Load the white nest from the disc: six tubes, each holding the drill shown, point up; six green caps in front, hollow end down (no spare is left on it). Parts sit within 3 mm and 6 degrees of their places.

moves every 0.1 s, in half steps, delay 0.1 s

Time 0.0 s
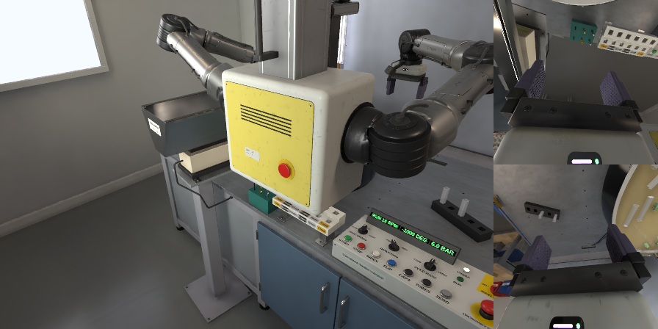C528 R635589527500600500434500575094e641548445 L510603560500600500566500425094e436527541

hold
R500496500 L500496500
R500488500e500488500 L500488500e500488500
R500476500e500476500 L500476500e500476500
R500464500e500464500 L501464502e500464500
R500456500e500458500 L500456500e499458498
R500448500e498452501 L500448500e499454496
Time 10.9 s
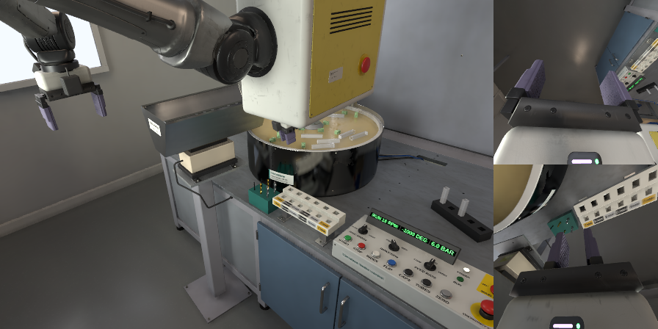C528 R535631542512599503526500403028e586539576 L403558418500600500572500569094e425482345

R516518624498574530500
R516520626502574531500
R517520628507572531500
R517520630510572530500
R517522630514572527500
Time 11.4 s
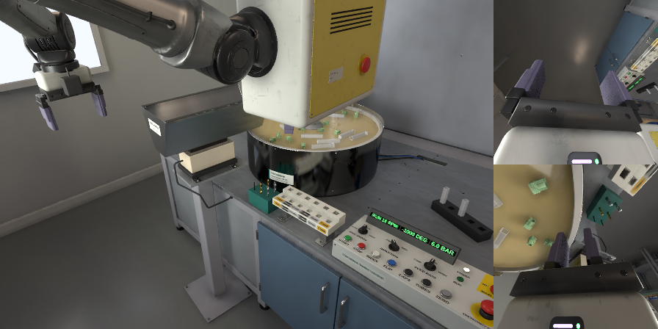C528 R539635572489599504467500406028e607537571 L403558418500600500572500569094e425482345

R518522632518574526500e509506495
R517524630521576523500e498516499
R518526626524574520500e489530499
R515528606523568516500e480536501
R509526587522558513500
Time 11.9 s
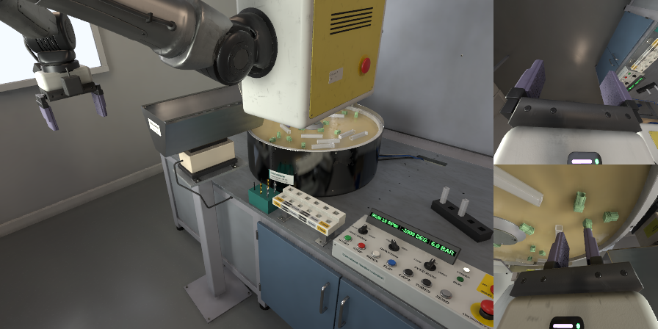C528 R544641605480593532416500446028e607542570 L403557418500600500572500569094e426482345

R503522557516538506500
R502518529509520502500
R498512509504508501500
R497506503
hold
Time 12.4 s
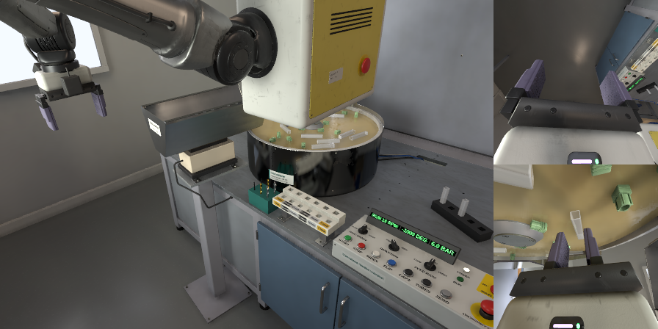C528 R545645616485588545405500469028e603546570 L403558418500600500572500569094e426482345

hold
hold
R495518504
R492534508
R491542511
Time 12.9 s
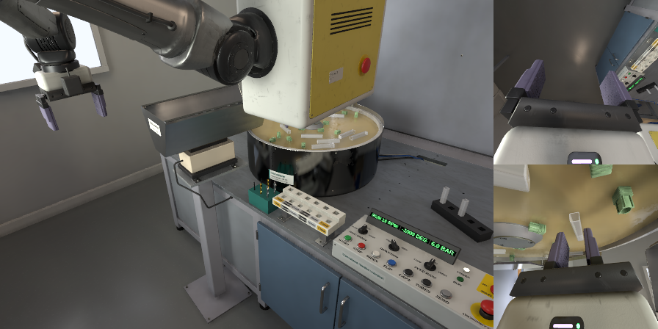C528 R544649617485588545405500469028e600549570 L403558418500600500572500569094e426482345

R494538514
R495530512
R496520509
R499510504
hold
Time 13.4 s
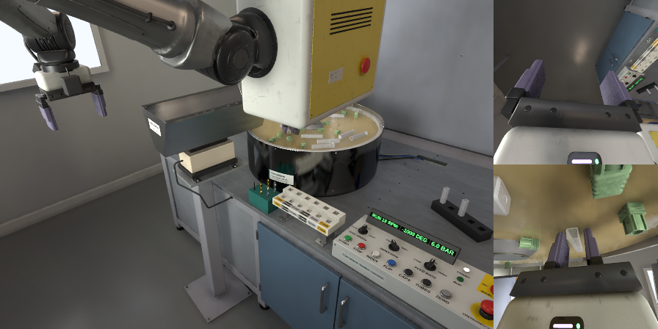C528 R542656620485588545405500469028e595553570 L402558418500600500572500569094e426482345

hold
R499500498500500500483
hold
R500500500
hold
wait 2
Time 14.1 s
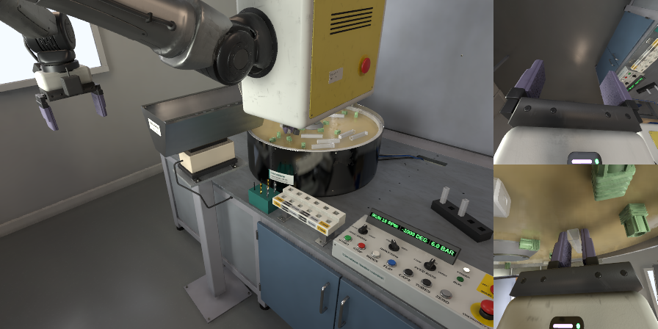C528 R542656620485588545405500469017e595553570 L402558418500600500572500569094e426482345

hold
R500500500500500500493
hold
R500500500500500500504
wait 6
R499474498
R499444496
R499408488500498500500
R496388470500496500500
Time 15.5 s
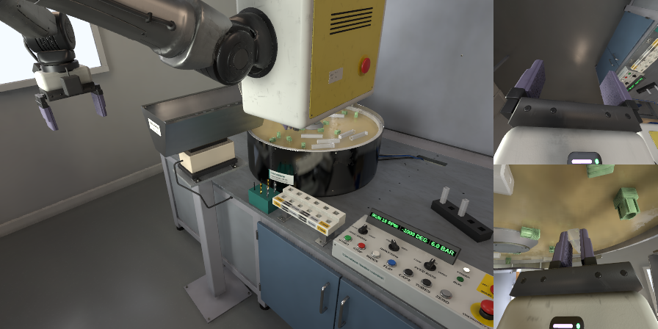C528 R542645618485588545405500468017e601547571 L402558418500600500572500569094e426482345

R492386442500492500500
R487400416498490501500
R483426393495486497500
R481448377488484495500
R481474364472482487500e504486499
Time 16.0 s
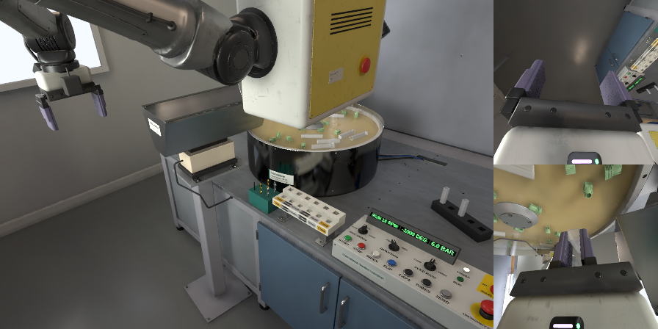C528 R539622596482590540409500459017e615536567 L403558418500600500572500569094e426482345

R483494357452484476500e477492513
R484512353435484466500e451506524
R486526352424484459500e424520531
R490538358419484454500e406530534
R492548367418484450500
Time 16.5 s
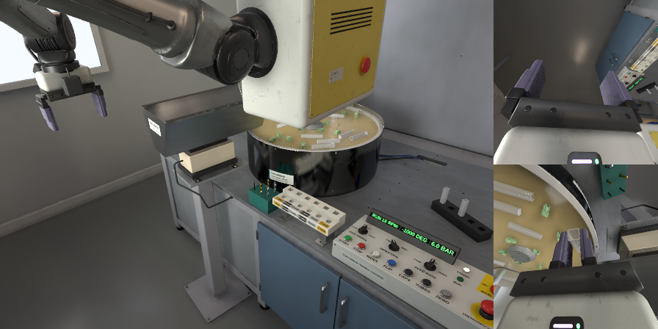C528 R536626559510599486416500446017e602538572 L403558418500600500572500569094e425482345

R495564377421486447500
R494578388423486447500
R495594406432488450500
R497602428445490457500
R499600452462494469500
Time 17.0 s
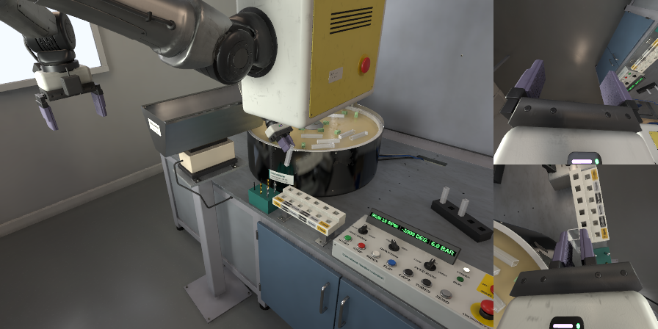C528 R536646533551559437423500437017e570563570 L402558418500600500572500569094e425482345

R499586473476496482500
R500562492
R501538498
R501518502502498499500
R501508502
